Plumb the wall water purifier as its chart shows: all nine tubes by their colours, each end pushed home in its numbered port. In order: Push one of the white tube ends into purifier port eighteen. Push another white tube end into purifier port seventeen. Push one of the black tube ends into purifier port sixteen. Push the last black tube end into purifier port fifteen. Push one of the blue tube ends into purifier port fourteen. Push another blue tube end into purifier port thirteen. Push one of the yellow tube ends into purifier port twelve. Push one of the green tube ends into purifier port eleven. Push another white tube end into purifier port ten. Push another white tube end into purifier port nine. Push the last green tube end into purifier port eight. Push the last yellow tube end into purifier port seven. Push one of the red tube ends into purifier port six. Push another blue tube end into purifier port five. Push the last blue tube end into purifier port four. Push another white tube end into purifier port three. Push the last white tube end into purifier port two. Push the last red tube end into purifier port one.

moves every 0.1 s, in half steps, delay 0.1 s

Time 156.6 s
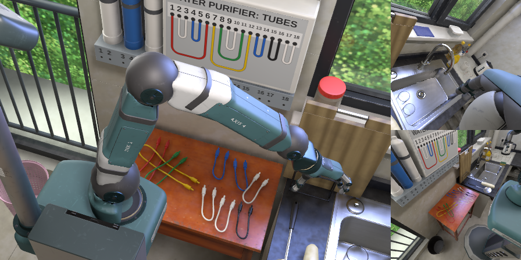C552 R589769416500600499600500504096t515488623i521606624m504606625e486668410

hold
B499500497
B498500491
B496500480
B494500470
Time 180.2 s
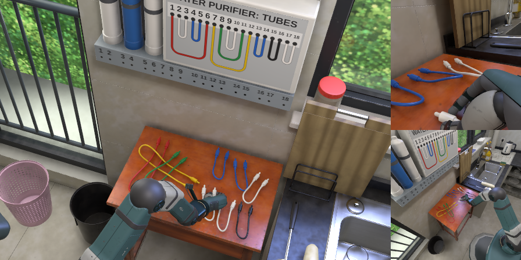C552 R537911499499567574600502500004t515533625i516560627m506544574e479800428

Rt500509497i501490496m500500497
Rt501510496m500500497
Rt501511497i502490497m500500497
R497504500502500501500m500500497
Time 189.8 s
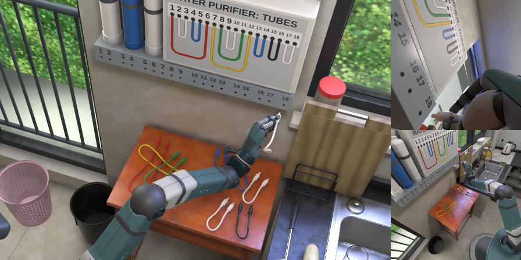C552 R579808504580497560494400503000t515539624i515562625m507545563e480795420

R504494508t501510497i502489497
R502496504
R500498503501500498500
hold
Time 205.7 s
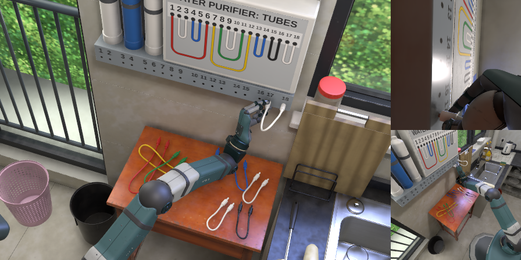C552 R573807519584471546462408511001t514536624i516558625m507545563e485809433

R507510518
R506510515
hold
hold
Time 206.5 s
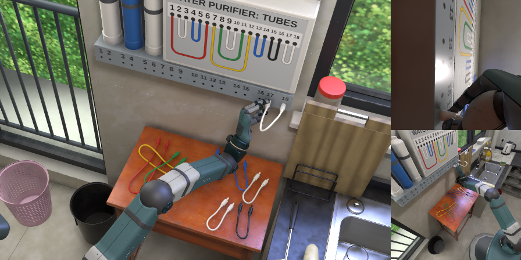C552 R573808520583472547463408510001t515536624i516559626m507545563e485810433

Rt498497500i499502500
Rt499495500i500503499
Rt500492500i500504498m500498503
Rm500499503
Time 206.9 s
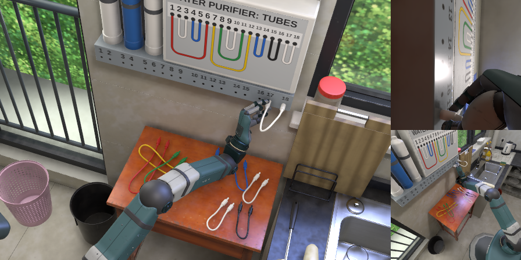C552 R573808520584472547463408510007t514533624i516565626m507545563e485809433

Ri499503499m500499508
R497500498m500499507
R486502492500498500500t501499501i500500501m500500503
R475508483502496501500t501498501i500500501m499501503
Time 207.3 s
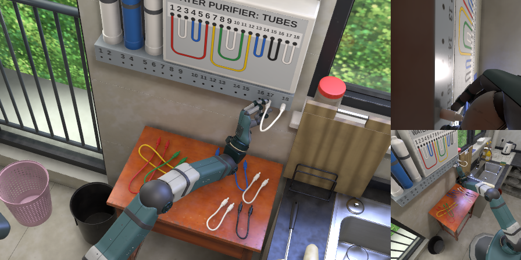C552 R573809520584472547464407510013t514528624i515568625m507543570e485809433

R462520474500494503500m500500502
R455536466498492509500t500499500m500500502
R467556460498484526500m500500502
R484576458499474542500i500499500
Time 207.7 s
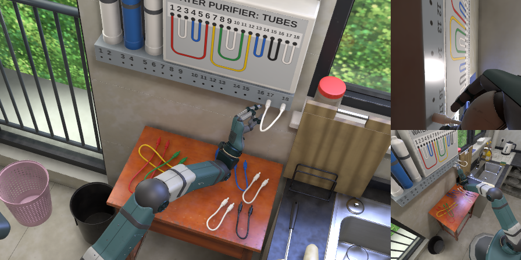C552 R566813515583475550466406509015t515526625i515569626m507543573e481804430

R497592458502470554500
R501600458502472560500t500501500i500498500
R503602457504474564500
R503602457509478564500t500502500i500497500
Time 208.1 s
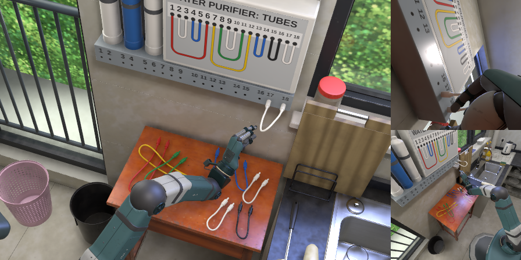C552 R563832507575502566499400504015t515526625i515568626m506543574e480798425

R504602458510482566500t500501500i500499500
R505602461512486567500
R504600458514490568500
R504602455516494568500
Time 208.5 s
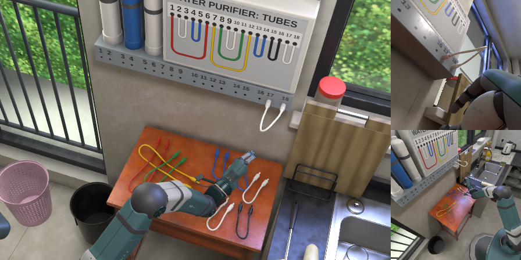C552 R563854499558527577543410499013t515527625i515566626m506543574e481797422

R503604450516498568500
R504606445518504566500
R503604437518508566500
R502604431519512565500
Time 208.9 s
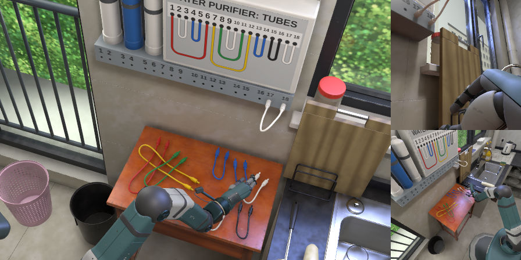C552 R562876490540540583580440490013t515527625i515566626m506543574e484798420

R500598430518516559500
R500592430517518553500
R500574440515518544500
R500560450512516534500
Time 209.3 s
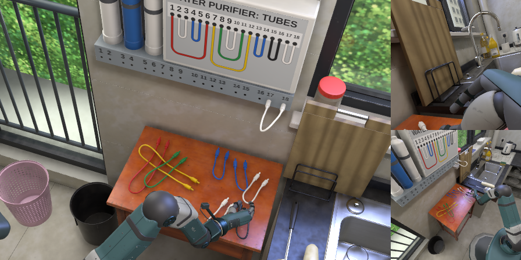C552 R562898475531542585595485473013t515527625i515566626m506543574e490802418

R499542464507512523500
R499530474505508516500
R501514486503504510500
hold
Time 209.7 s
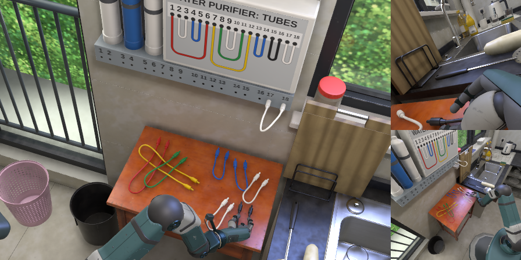C552 R561906469531542586594500466013t515527625i515566626m506543574e492804417

hold
hold
R500500500
R502500501
R506502509
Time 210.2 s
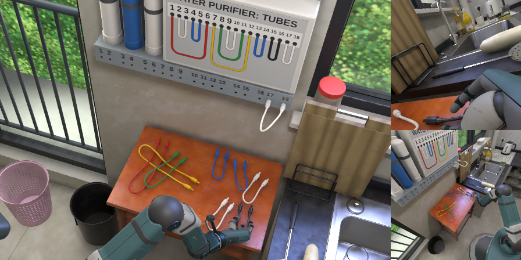C552 R561906468531542586594502465013t515527625i515566626m506543574e492804417

R514502518
R521504531500498500500
R525504539500496500500
R524514538
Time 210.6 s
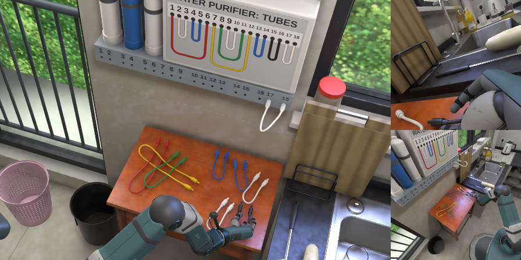C552 R565907474529542586594502467013t515527625i515566626m506543574e493806419

R519520532498496499500
R511522521
R505518514
R502516507
